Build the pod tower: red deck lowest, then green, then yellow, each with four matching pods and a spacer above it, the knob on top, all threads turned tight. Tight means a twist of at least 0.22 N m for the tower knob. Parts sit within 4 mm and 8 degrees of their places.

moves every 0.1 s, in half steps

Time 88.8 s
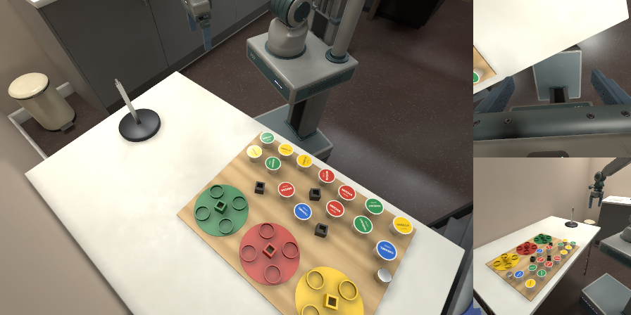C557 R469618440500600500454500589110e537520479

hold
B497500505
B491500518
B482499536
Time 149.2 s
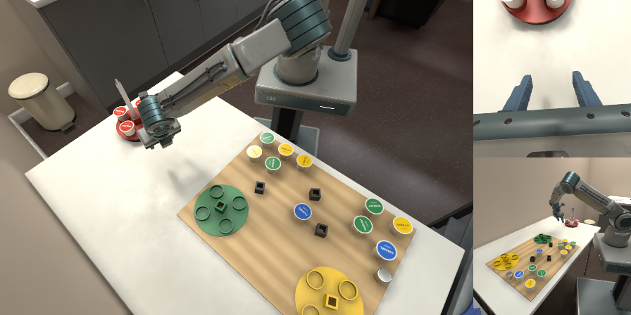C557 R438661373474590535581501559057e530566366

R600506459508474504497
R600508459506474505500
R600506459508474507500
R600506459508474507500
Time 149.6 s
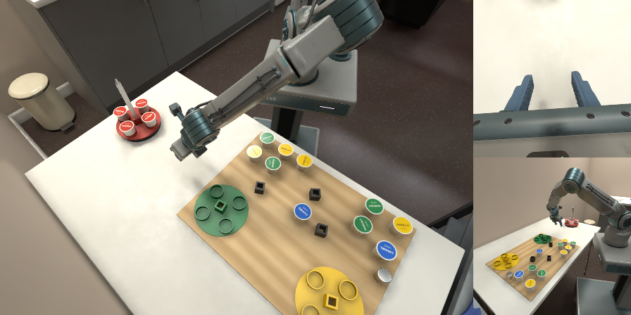C557 R458663364464587533568501573054e550563365

R601506458506474505497
R600506457505474506500
R599506458505474506500
R599508458505474506500
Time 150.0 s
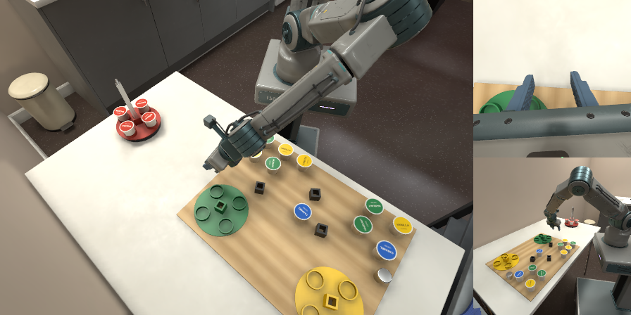C557 R478664356454584529554500584051e571563368

R599508458503476508497
R600506457503474508500
R600506457504474509500
R599506458504474509500
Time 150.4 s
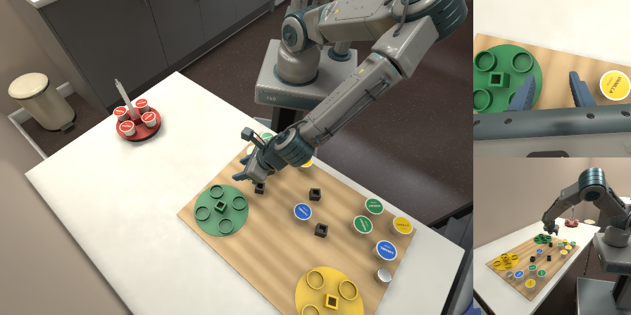C557 R499665347444580522537500593048e590566374

R593506460503476508500
R576506468502480506500
R553504477502486503497
R528502487501494502497
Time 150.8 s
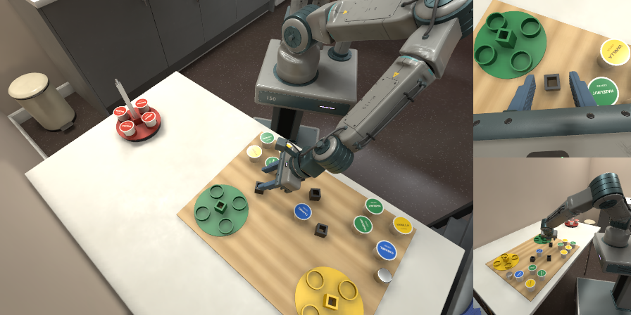C557 R514666340438577515524500597047e603570380

R509500496500498500500
hold
hold
hold
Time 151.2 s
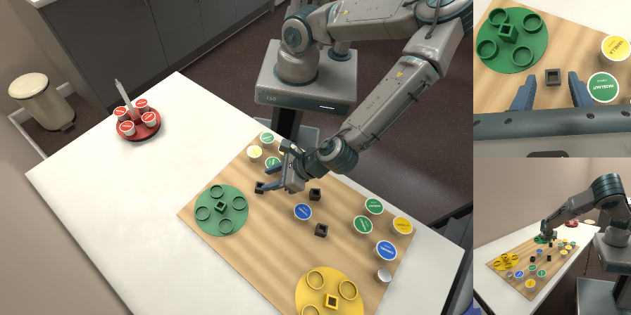C557 R515666339438577515523500597045e604570381

hold
R491516502
R485532504
R481548505
R482552503
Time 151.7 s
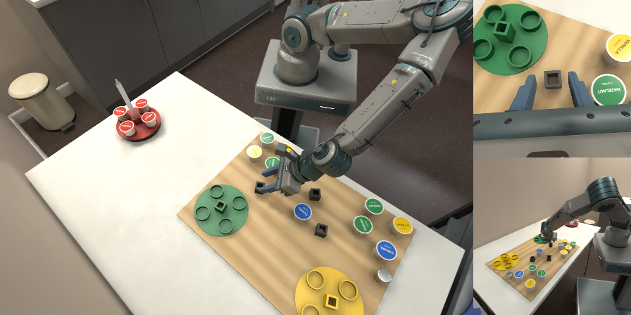C557 R513672340438577515523500597045e603573377

R488548501
R496536501
R500520500
R500508500
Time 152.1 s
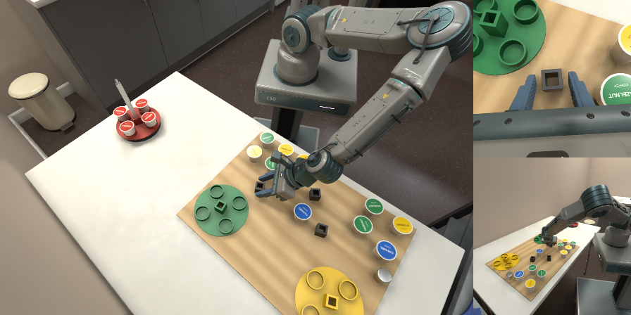C557 R512679340438577515523500597045e602578374

hold
hold
R501502502500500500460
R500502500500500500460
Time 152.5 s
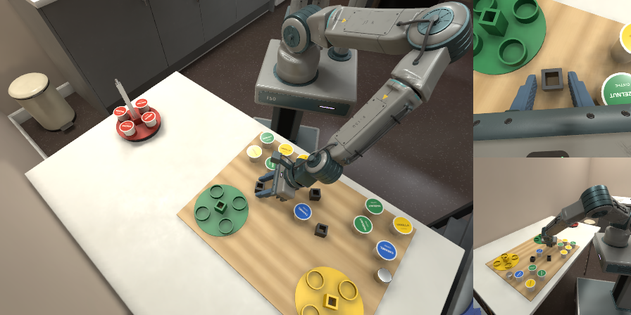C557 R512680340438577515523500597030e602579374

R500502500500500500469
hold
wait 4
R497482502
R490462507500502500500
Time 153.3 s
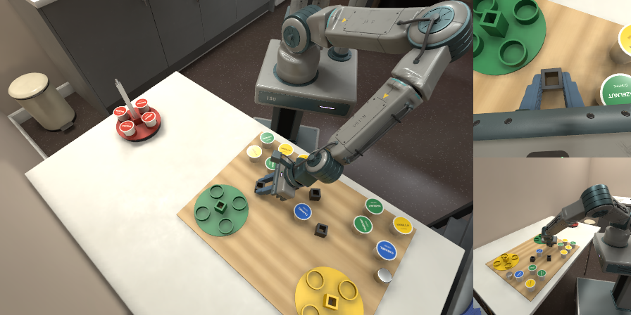C557 R511678340438577515523500597027e602578374

R470438520500508500500
R448426534502512499500
R428428544500516497500
R419438552500520497500
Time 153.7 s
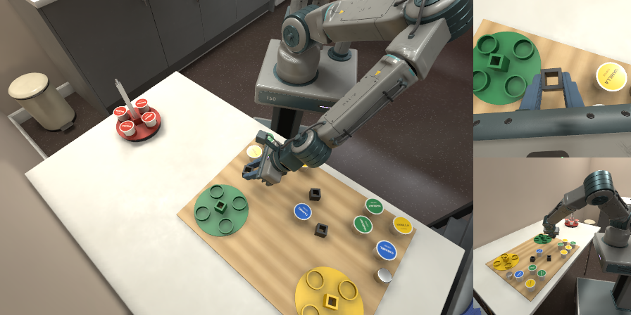C557 R503665346440578519530499595027e596568376

R415448554502522499500
R412454556502522499500
R412456559502520499500
R409458559502520499500
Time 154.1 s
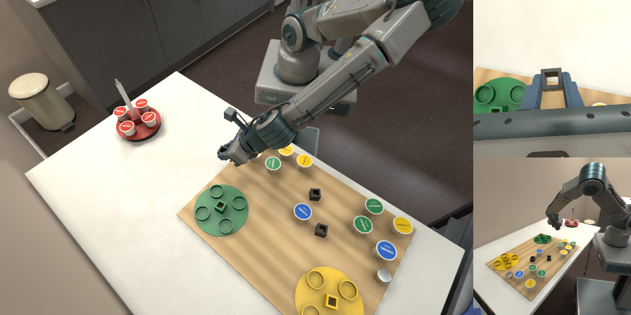C557 R483655359445578530545498589027e583561374

R411460558502520499500
R411460558500522500500
R411460558500522500500
R411460558500522497500
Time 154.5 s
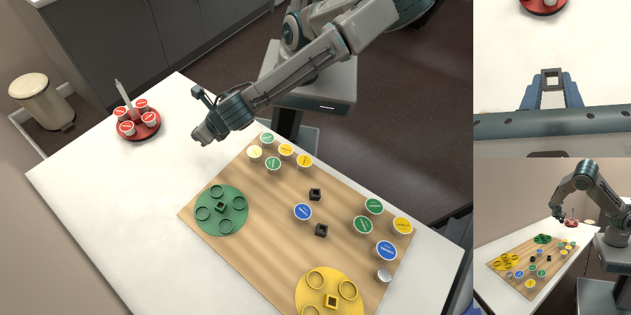C557 R465647371451579538558497581027e569557372

R411460558500520497500
R411460558502520499500
R413460558500520500500
R412460556499522498500
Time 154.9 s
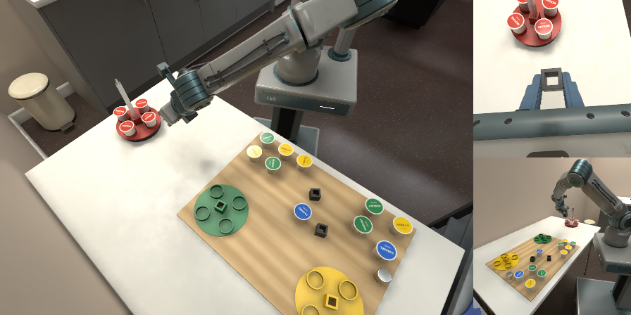C557 R447639383458579544569496572027e553555371

R411460558499522498500
R411460558500520497500
R412462556502520499500
R411462558500520500500
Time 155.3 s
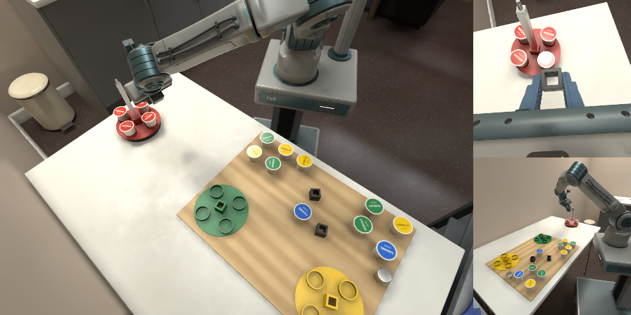C557 R432631393466580549578495562027e535556372

R409466556500518500500
R408468557499516498500
R408474557499514498500
R412480556500512500500
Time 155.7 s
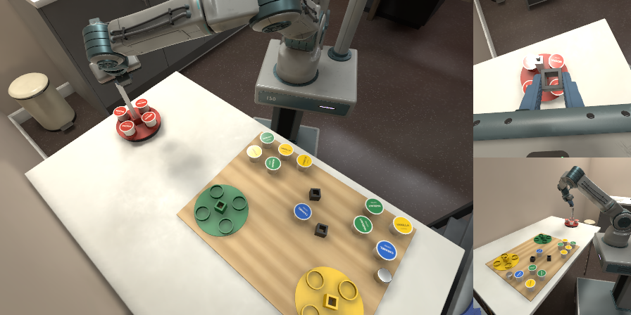C557 R413625405473581553585494552027e515559377

R428488544500508500500
R450494530
R474498515
hold
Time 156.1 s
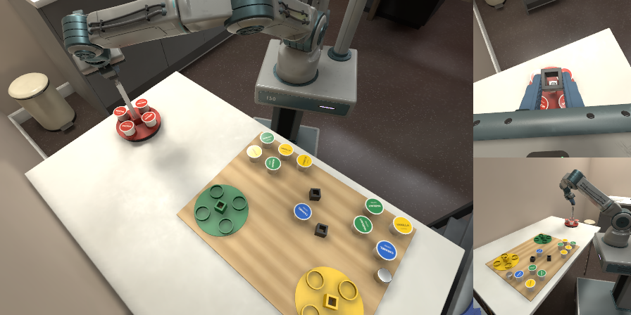C557 R402623412475581554587494549027e504563381

hold
hold
R500518500
R500534500
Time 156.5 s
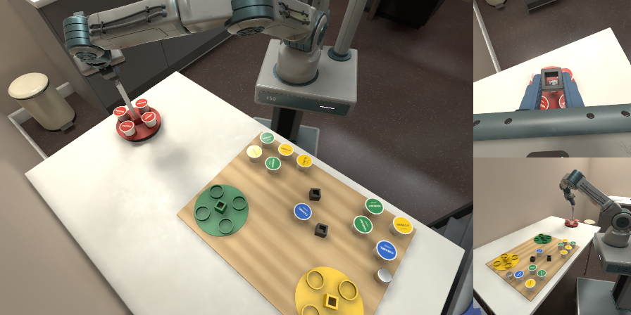C557 R402625412475581554587494549027e504563380

R502538499
R502528499
R506516498500500500500
R509510498501500502500
